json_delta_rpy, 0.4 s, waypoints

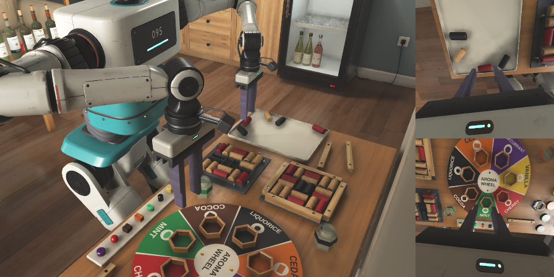R 400 -300 167, 0 0 -100, -17 -99 0, 40. L 316 278 52, 0 0 -100, -6 -100 0, 52. Base. Camera 688 -773 668, -38 75 -55, 89 45 -1

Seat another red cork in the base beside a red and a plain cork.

{"right": {"position": {"x": 0.4, "y": 0.5, "z": -0.4}}, "left": {"position": {"x": -0.4, "y": -0.7, "z": -21.4}, "rotation": {"roll": 0.0, "pitch": 0.1, "yaw": 1.8}}}
